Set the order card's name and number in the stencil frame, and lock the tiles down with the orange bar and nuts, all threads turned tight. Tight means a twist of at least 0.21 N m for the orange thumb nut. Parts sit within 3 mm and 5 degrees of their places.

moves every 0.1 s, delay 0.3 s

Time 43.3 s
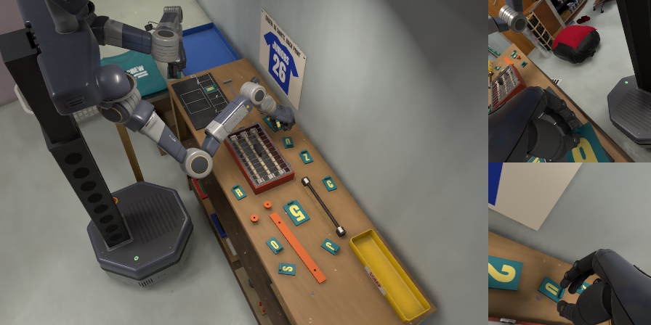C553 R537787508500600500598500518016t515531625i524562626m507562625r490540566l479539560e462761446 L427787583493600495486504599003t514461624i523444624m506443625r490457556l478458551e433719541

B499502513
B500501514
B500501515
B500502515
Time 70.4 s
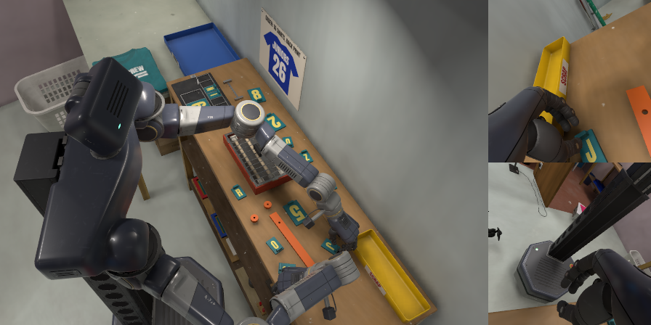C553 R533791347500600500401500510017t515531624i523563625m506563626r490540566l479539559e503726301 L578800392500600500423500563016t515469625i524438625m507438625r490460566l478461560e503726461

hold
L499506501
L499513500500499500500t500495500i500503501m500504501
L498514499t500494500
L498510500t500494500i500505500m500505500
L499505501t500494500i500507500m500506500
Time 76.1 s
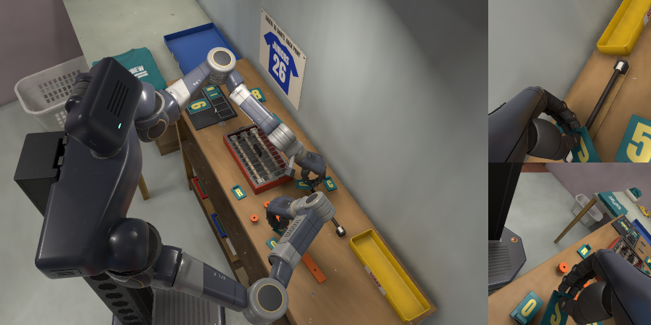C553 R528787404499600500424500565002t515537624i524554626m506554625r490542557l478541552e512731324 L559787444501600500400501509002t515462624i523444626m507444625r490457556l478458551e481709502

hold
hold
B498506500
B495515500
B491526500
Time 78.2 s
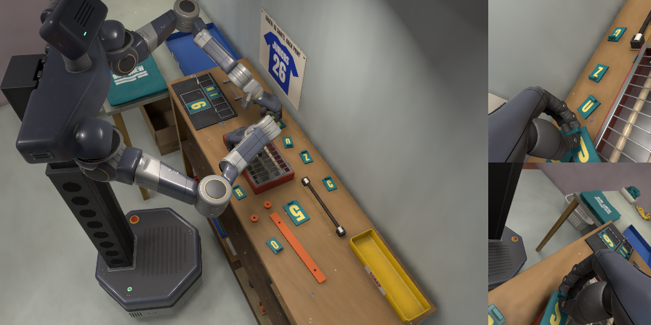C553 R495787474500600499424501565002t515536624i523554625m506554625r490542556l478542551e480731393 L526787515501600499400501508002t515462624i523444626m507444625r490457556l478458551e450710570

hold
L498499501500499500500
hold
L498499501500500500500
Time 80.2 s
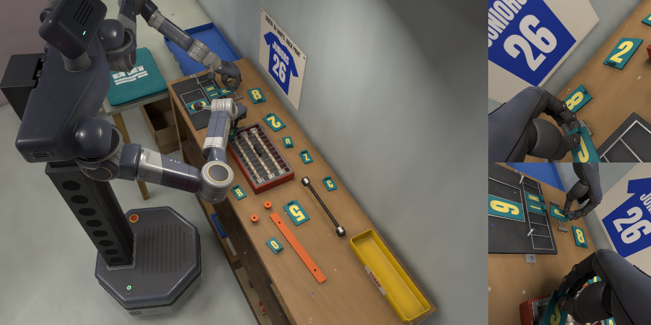C553 R491787513506600502531497595002t515537625i523554625m506554626r490543556l478542551e481731406 L487790568503600507403504476002t515462624i523444626m507444625r490457556l478458551e400706591

R497500535499532497500 L462506548502491499500
R496502533499531497500 L465509544502492500500
R496508526500524498500 L476516529502495500500
R498512518500516498500 L488520514501498500500
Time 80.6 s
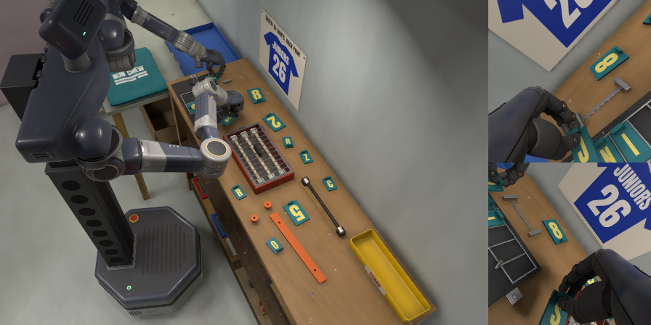C553 R490787528509600498572495570002t515537625i523554625m506554626r490543556l478542551e479733428 L471792591503599510407506463002t515462624i523444626m507444625r490457556l478458551e381702589

R500509507499508499500 L497514503
hold
R499499498
hold
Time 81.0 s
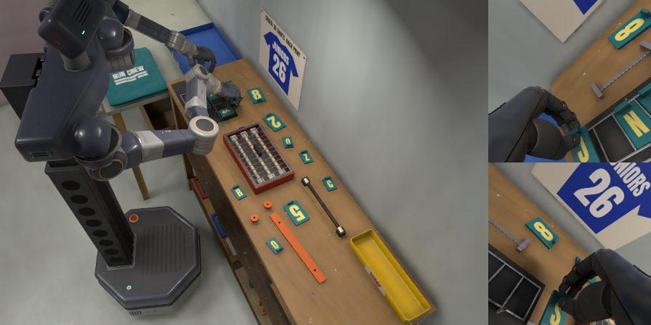C553 R489791539511599494590493544002t515537625i523554625m506554626r490543556l478542551e469734450 L462800603502599512410507457002t515462624i523444626m507444625r490457556l478458551e372706587

hold
hold
L499502500
L499505500
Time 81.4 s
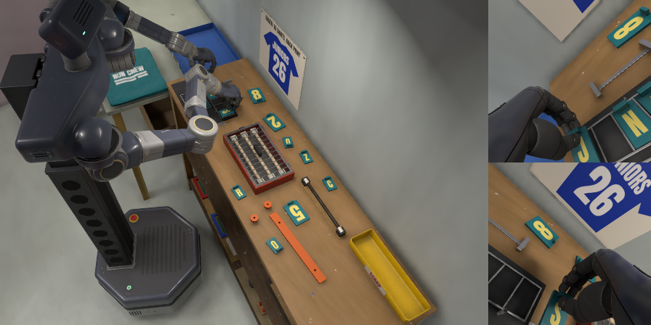C553 R489791539510599494590493543002t515537625i523554625m506554626r490543556l478542551e468734451 L462800602502599512410507458002t515462624i523444626m507444625r490457556l478458551e372707587

L499505499
L499503498
L498501497499500501500
L497502495497500501500
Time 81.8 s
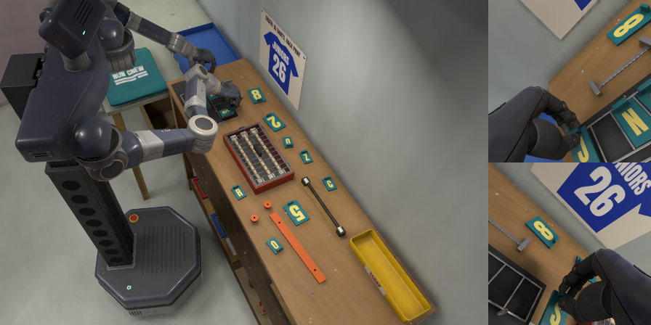C553 R489791539510599494590493544002t515537625i523554625m506554626r490543556l478542551e468734451 L462802603502599512410507457002t515462624i523444626m507444625r490457556l478458551e372708587

L498504498493500501500
L499504501489500502500t501491497i499506498m499505498
L499501502t500497499i500502499m500502499
L500500501t500501500i500499500m500500499
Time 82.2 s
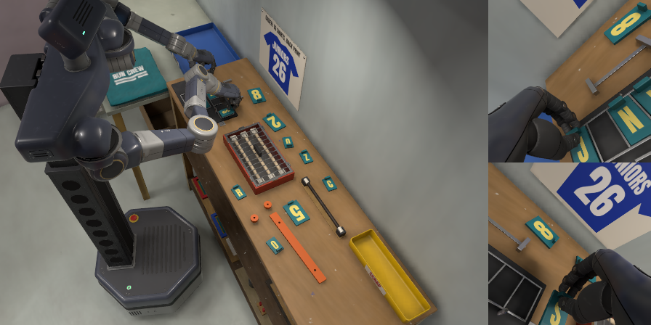C553 R489791539510599494590493544002t515537625i523554625m506554626r490543556l478542551e468734451 L462803602501600509410505457002t515461624i523444626m507444626r490457556l478458551e373708587

Lt500502500i500498500m500498500
Lt500503500i500496500m500497500
L499499500t500504500i500496500m500496500
Lt500507500i500495500m500496500r500500503l500501504
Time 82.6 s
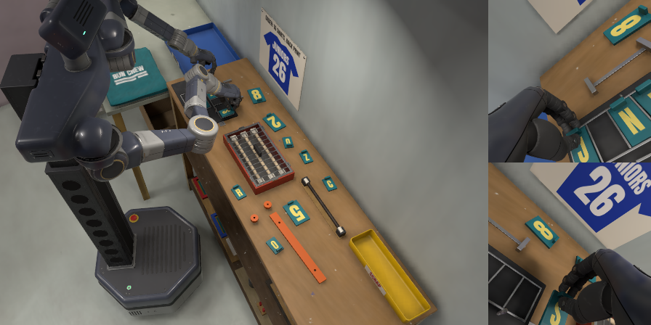C553 R489791539510599494590493543002t515537625i523554625m506554626r490543556l478542551e468734451 L462804602499600500410499457005t515463624i524443626m507443625r490457556l478458551e381699589

Lt500507500i500497500r500501504l500501503
L499499499i500499500r500502507l501502505
Lt500503500l500501502e497505500
Lt500499500r500499503l500500502e488514499
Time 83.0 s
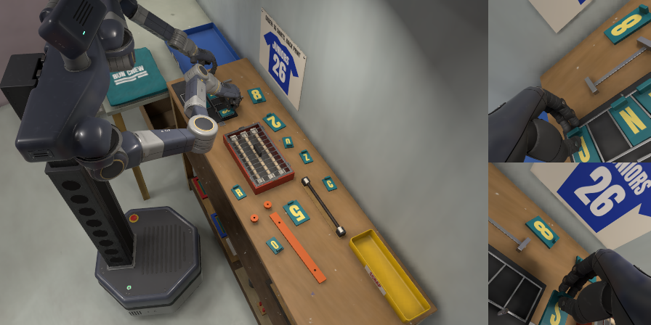C553 R489791539510599494590493544002t515537625i523554625m506554626r490543556l478542551e468734452 L462804603499600500410499457014t515467624i524438626m507439625r490458558l478459553e381699589

Lr500500502l500500502e484521498
L499500498499500500500t500498500r500500502e483524497
Le482529495
Lr500501501l500500502e482533493
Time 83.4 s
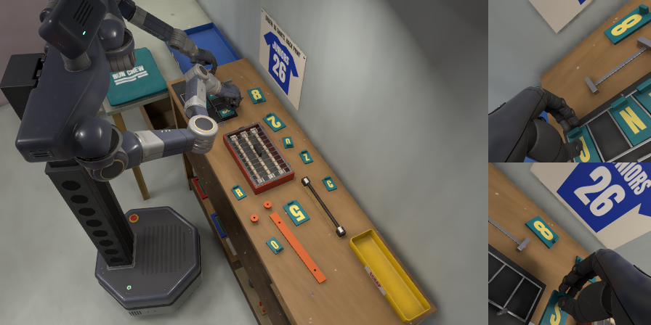C553 R489791539510599494590493543002t515537625i523554625m506554626r490543556l478542551e468734451 L462804603499600500410500457018t515470624i524438626m507438625r490459563l478460556e379701588

L499495499r500501501
L500489499l501500501
Rm500493496 L504482497501503499500l501501501
L509478494500507499500
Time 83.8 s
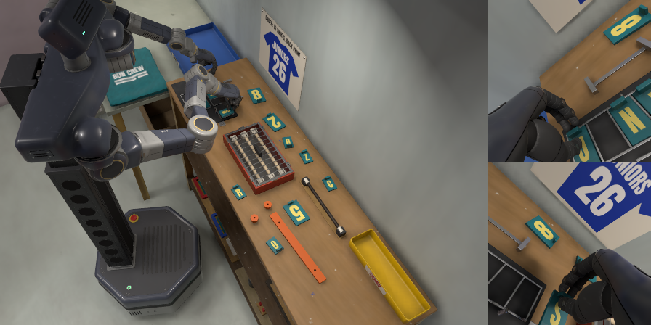C553 R489791539510599494590493544002t515537625i523554625m506554626r490543556l478542551e468734451 L462804603499600499410499457016t515469624i524438626m507438625r490460566l478460558e370714586

R499501504 L518481490500515500500e517482506
R498503512501500500500 L528486487500524500500e522498507
R497508519 L535491485500529500500e523516508
R497515521 L537493483500531499500e525529507
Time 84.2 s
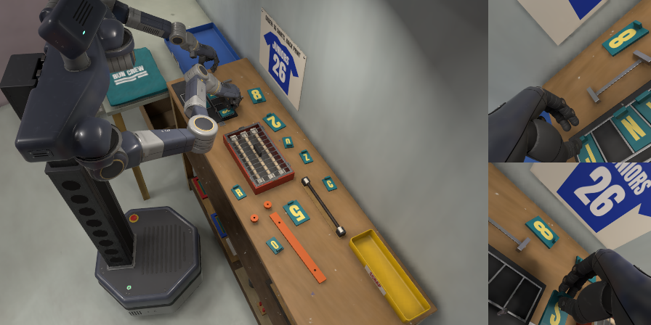C553 R489791539510599494590493543002t515537625i523554625m507554625r490543556l478542551e468734451 L465796601500600500407500464016t515469624i524438626m507438625r490460566l479461560e371709586

R497518516 L536494482499532499500e529537505
R498516507501500499500 L536494482500532499500e534536503
R499510501 L531495483500528499500e537524502
R500504498 L525496486500522500500
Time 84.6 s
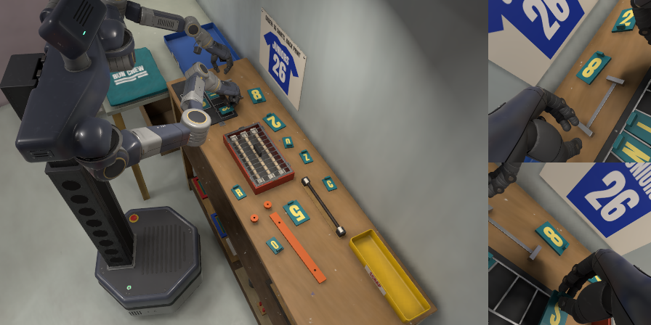C553 R488796547510599494590493543002t515537625i523554625m507554625r490543556l478542551e463734459 L480793595500600500400500507016t515469624i524438626m507438625r490460566l479461560e380713589

L515496492501513499500
L505498497500505499500
hold
L498499499
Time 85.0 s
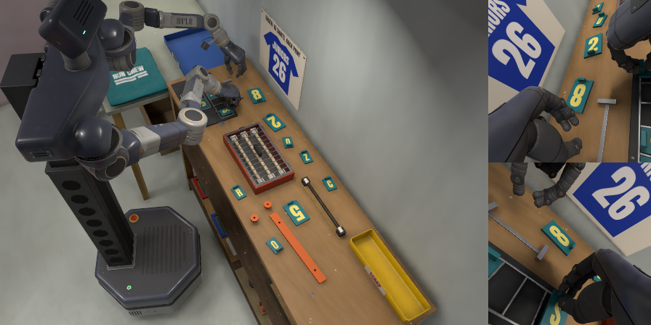C553 R489800549511599495590492543002t515537625i523554625m507554625r490543556l478542551e460736461 L493791589500600499410500544016t515469624i524438626m507438625r490460566l479461560e395723591

hold
hold
hold
R500498498t502514495i499494498m499494497
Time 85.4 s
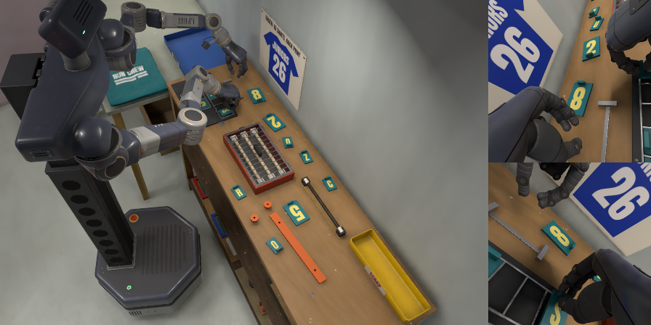C553 R488800549511599495590492543002t515537625i523554625m507554625r490543556l478542551e460736461 L494791589500600499411501545016t515469624i524438626m507438625r490460566l479461560e397724590

hold
hold
hold
R498503499499499500500 L500499498
